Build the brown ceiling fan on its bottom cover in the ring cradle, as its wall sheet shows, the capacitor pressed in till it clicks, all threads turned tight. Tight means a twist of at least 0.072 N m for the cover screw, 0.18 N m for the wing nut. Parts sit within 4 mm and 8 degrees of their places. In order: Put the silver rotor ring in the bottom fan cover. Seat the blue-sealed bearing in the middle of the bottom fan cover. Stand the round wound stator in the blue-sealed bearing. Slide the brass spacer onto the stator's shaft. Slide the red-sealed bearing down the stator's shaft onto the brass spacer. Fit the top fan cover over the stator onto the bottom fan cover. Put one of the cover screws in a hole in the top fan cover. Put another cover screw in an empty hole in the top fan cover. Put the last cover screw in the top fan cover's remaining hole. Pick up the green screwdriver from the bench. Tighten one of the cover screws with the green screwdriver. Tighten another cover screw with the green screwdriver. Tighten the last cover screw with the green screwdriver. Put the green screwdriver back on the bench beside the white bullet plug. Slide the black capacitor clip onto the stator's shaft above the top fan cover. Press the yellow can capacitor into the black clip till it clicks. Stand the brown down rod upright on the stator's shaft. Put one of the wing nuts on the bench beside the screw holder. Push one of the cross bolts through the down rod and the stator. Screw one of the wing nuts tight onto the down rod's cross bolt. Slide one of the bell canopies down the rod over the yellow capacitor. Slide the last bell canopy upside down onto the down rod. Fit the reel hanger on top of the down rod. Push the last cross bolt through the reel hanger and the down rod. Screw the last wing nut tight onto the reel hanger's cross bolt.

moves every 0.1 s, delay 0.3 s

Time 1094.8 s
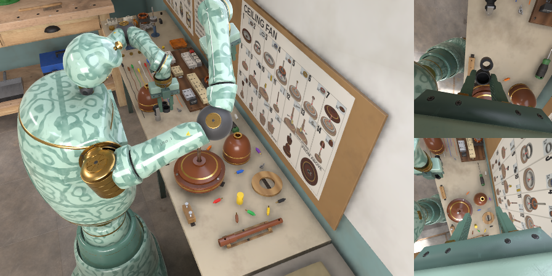C544 R514650494515592537589471536055e503649422 L459727526500600500595500532031e419674586

L537500441499498499500
L536500442
L534500445499498499500
L530500450e526505452
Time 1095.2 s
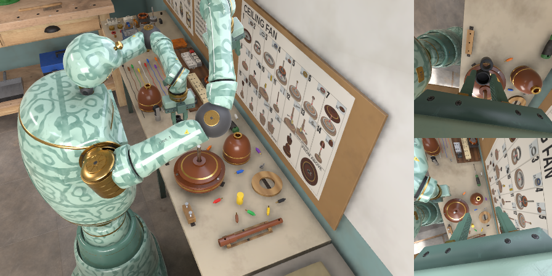C544 R516647493518591538588468535055e502647422 L474726503499600500594501534031e445670568

L524500461
L518500471500499499500
L513500479
L509500485
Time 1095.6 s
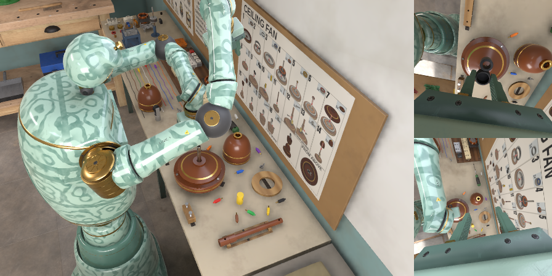C544 R516647493518591538588468535055e502647421 L490726478499600500593501536031e461670543

L504500491499500499500
hold
hold
hold
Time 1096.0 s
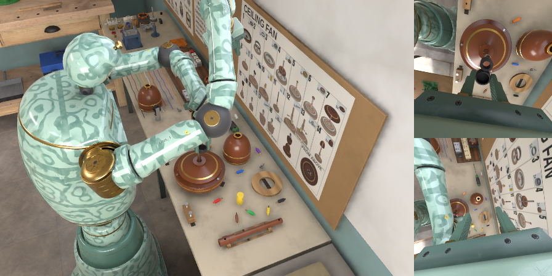C544 R516647493518591538588468535055e502648421 L494726471499600501593500537031e464670536

L500500500
hold
hold
hold
L499500501
